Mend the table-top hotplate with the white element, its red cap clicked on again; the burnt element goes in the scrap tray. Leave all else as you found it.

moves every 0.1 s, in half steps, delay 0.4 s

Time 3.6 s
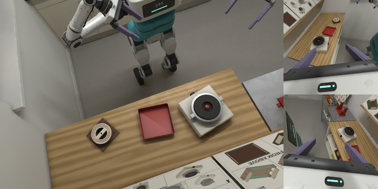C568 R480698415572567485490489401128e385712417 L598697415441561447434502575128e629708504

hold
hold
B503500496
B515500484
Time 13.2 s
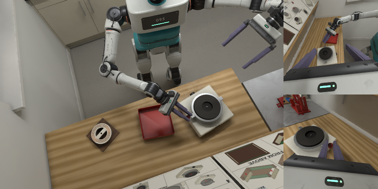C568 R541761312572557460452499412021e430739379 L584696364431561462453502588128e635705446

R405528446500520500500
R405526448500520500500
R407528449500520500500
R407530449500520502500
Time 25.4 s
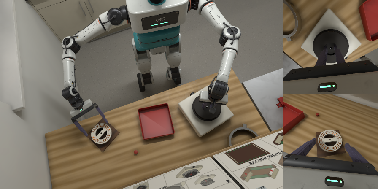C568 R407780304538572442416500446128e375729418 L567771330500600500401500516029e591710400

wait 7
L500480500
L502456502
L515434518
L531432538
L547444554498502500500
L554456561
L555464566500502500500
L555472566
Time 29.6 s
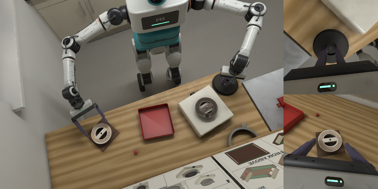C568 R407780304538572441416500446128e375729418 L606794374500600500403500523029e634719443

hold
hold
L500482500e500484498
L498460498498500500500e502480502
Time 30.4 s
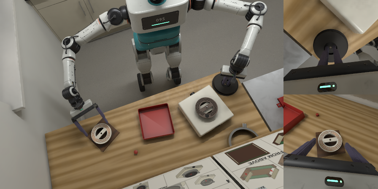C568 R407780304538572442416500446128e375729418 L606791374500600500403500523018e634718443

L448452449465490502540
L442458448466490505540
L440466446466490505540
L441472444464490504540
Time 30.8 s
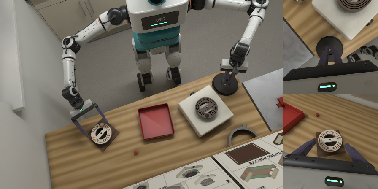C568 R407779304538572441416500446128e375729418 L601777368499598478401503517027e636715449

L439478443464490504530
L439482443465490502500e484506460
Re500500498 L437490443465490502500e479510454
L438494445464490504500
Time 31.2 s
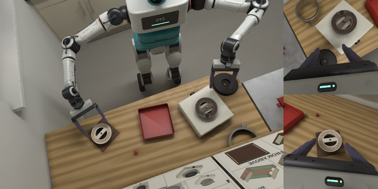C568 R407780304538572442416500446128e375729418 L588768356500588453400504508109e636714447

L448502456470492504500
L464508467477494503500
L482506482
L493502494496500501500
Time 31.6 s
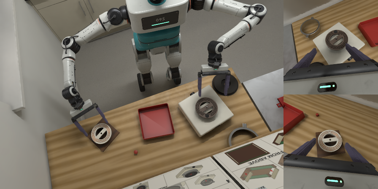C568 R407780304538572442416500446128e375729418 L574765343503573431400503499128e632716438

L500500500
hold
hold
hold
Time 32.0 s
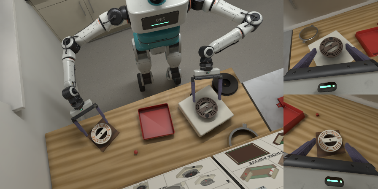C568 R407780304538572442416500446128e375729418 L567766337504563422400500495128e628721430

L502516482
L502530464
L501536459
L500532461
L502522474
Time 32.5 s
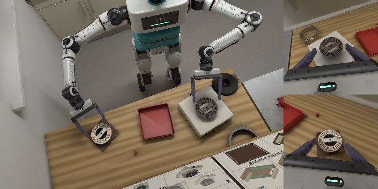C568 R407780304538572442416500446128e375729418 L567766337504562422400500495128e628721431

L501510486e495496493
L499504496e497494495
hold
hold
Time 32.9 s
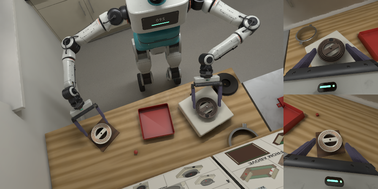C568 R407780304538572442416500446128e375729418 L567773329504562422400500495128e624725427

L502500500500500500460
L502500500500500500460
L500500500500502500460
L500500500500502500460
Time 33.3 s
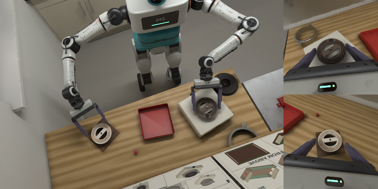C568 R407780304538572441416500446128e375729418 L568774327504562422400500495128e624725426

L500500500500500500490
L500500500500498500490
L500500500500500500490
hold
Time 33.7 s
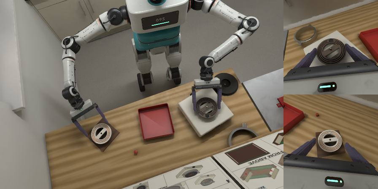C568 R407780304538572442416500446128e375729418 L568774327503562422400500496123e624725426

hold
hold
hold
L500478500
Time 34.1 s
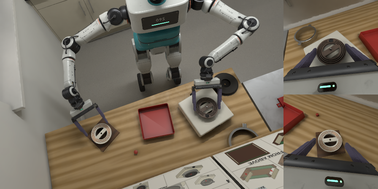C568 R407780304538572442416500446128e375729418 L568774327504562422400500495123e624725426

L500456500
L500444500
L494448501
L465454492500510500500
L430460484500522500500e479480473
L406482481498528500500e467490462
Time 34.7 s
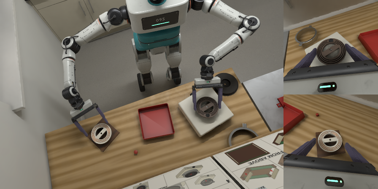C568 R407780304538572442416500446128e375729418 L568772327504562422400500495123e624723426

L396502481498530500500e462502459
L394518480498530500500e458506458
L394522480500528502500
L394526480500528502500
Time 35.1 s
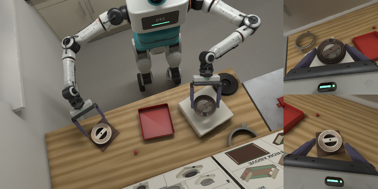C568 R407779304538572442416500446128e375729418 L560760325497563422400500504123e622718423

L393528482498530500500
L395532483498530500500e443514463
L397534483500530500500e438510464
L399536484500528502500e438514468
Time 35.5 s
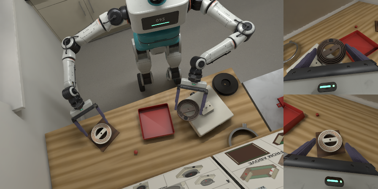C568 R407780304538572442416500446128e375729418 L536763321480563425403500526123e613719413

L403536485500528502500
L417534488498524500500
L435530490498520500500
L464518496
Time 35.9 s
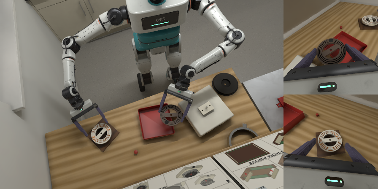C568 R407779304538572441416500446128e375729418 L513770316463563431412501548123e600722404

hold
hold
hold
hold
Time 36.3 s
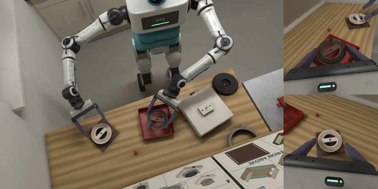C568 R407780304538572442416500446128e375729418 L494778313451562439423501563123e586726399

L500518500
L500536500502502502500
L500544500
L500540500
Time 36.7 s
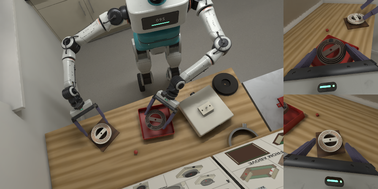C568 R407780304538572442416500446128e375729418 L493779313450562439423501564123e585726399

L500532502
L500522502
L502512502
hold
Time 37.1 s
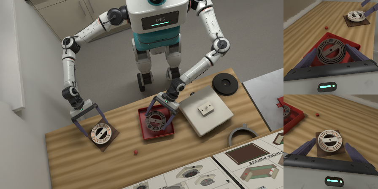C568 R407780304538572442416500446128e375729418 L492784313449562440424499565123e585730399

hold
L502506500502500498510
hold
hold
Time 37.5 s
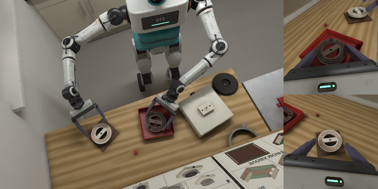C568 R407780304538572441416500446128e375729418 L492790313449562440424500565123e584733400

hold
hold
hold
hold
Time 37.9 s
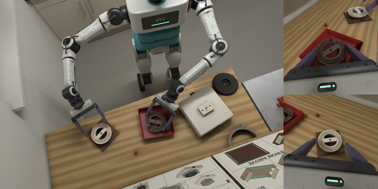C568 R407780304538572441416500446128e375729418 L492790313449562440424500565123e584733400

hold
R508510492 L502462502e511474498
R516520483 L508428508e521454497
R519524478 L533426520509496498500e534446502
R517522477 L559438531516492493460e549442511
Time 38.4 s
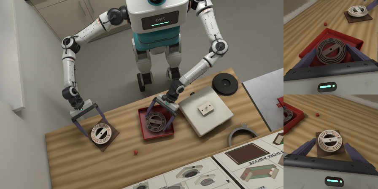C568 R407780304538572442416500446128e375729418 L493791313449563441424500565128e584733400

R515522477 L577450540518490492460
R513520478 L587462544519490490460
R510514484 L590472547519490490500
R506508491500500502460 L592478547521490490460
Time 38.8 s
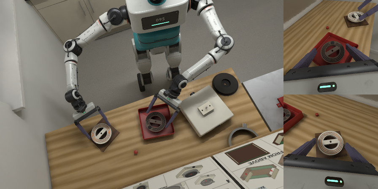C568 R411784300538572442416500446128e377732415 L498777316452565442422498563128e589725400

R503504497500500502460 L594482548521492490460
R500502498500500500460 L593484549521492490460
R500502500500500500460 L593488549519490490460e550474542
R500502500500500500490 L596490548519490490460e546474543
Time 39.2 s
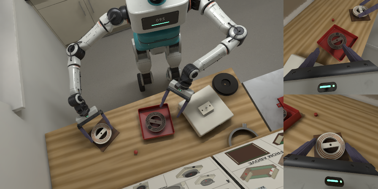C568 R413788296538572442416500446128e381735411 L517769326461576448417496556090e602715405

R500502500500500500490 L595494550521490490462e543480544
R500502500500500500490 L595498550521490490500
L595500550521492490500
L597502550519492490500
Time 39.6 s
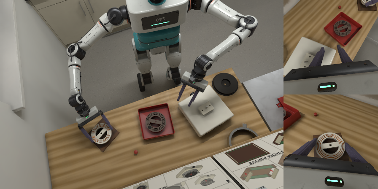C568 R414788296537572442416500446123e381735410 L538766337470585456413495549045e614709414

L597508550519490490500
L595514552521490490500
L595518550521490488500
L593522549519490488500e522498540
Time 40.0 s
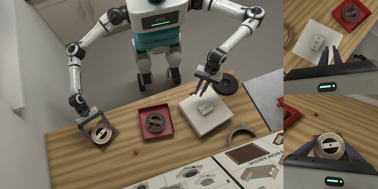C568 R414788296537572442416500446123e381735410 L559765348479592467409494542018e623706424

L592532549519490490500e520500539
L588540546519490490500
L583550543519490490500
L573558541519490490500
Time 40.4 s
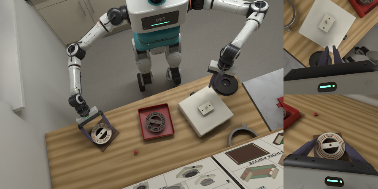C568 R414788296537572442416500446123e381735410 L580768360488597479406496534018e630707434

L557558531516492491500
L536550520511494494500
L518530510
L505510503502500498500
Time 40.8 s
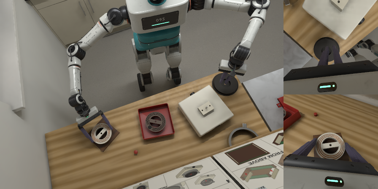C568 R414788296538572442416500446123e381735410 L597776369495599491404498527018e634709442

L500500500500500498500
hold
hold
R500480500
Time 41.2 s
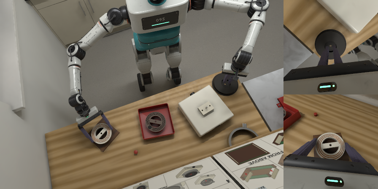C568 R414788296538572442416500446123e381735410 L606786374499600500403499523018e634712444

R504458501
R530442503498502500500
R559442511498504500500
R577452513498506500500
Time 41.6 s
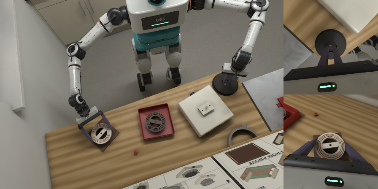C568 R414788296537572442416500446123e381735410 L606786374500600500403500523018e634712443

R589464516500506498500
R595472517500506498500
R596476519500504498500
R596476519500504498500
